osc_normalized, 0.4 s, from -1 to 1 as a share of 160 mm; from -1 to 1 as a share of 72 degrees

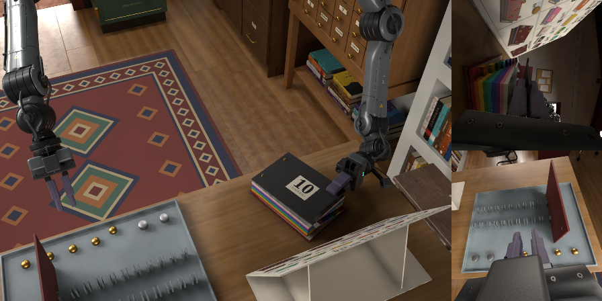R 613 -425 207, 67 28 -68, 41 -91 3, 19. L 502 233 75, 69 -72 1, -6 -4 100, 9. Base. Camera 1271 -58 1081, -68 1 -73, 3 100 -2

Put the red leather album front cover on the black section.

[0.177, -0.416, -0.090, 0.027, -0.024, -0.051, 0.59, 0.000, 0.000, 0.000, 0.000, 0.000, 0.000, 1.00, 0.000, 0.000, 0.000]
